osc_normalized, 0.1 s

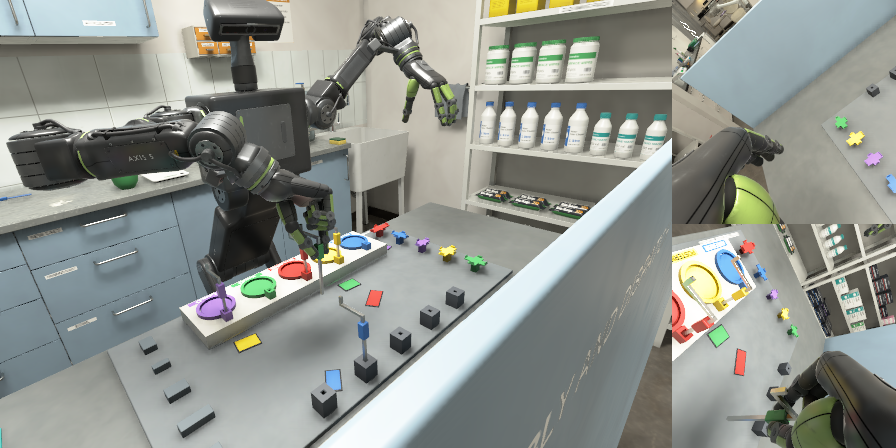R 538 -194 161, 43 0 -90, 0 100 0, 0, tips 15 35 124, 17 57 126, 7 45 63, -10 43 56, -22 42 51. L 414 257 300, 0 0 -100, -100 0 0, 96, tips 15 12 123, 21 -106 124, 4 -106 125, -13 -107 122, -28 -104 102. Base. Camera 961 -511 423, -70 59 -39, 66 75 -6

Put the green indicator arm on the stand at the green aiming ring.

[-0.139, -0.054, 0.004, 0.000, 0.000, 0.000, 1.00, 0.000, 0.000, 0.000, 0.000, 0.000, 0.000, 0.000, 0.000, 0.000, 0.000, 0.000, 0.000, 0.000, 0.000, 0.000, 0.000, 0.000, 0.000, 0.000, 0.000, 0.000, -1.00, 0.000, 0.000, 0.000, 0.000, 0.000, 0.000, 0.000, 0.000, 0.000, 0.000, 0.000, 0.000, 0.000, 0.000, 0.000, 0.000, 0.000, 0.000]
